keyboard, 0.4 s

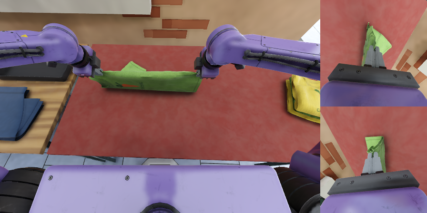R 166 412 377, 1 92 40, -1 40 -92, 4. L -257 413 384, 1 92 40, 1 -40 92, 4. Base. Head 0 62. Camera 588, 0 88 47, 100 0 0

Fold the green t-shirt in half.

R> a1 f38 s41 k4 L> a1 f38 s41 k4
